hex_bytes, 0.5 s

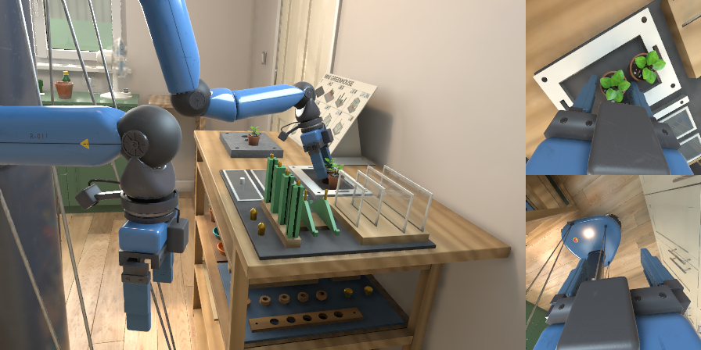R -125 348 466, 0 100 0, -5 0 -100, 94. L 205 353 1081, 38 91 -18, -43 0 -90, 57. Base. Camera 393, 3 33 94, 100 -8 0

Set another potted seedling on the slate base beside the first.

80080080080080080000083B7F778B800800800936800800800
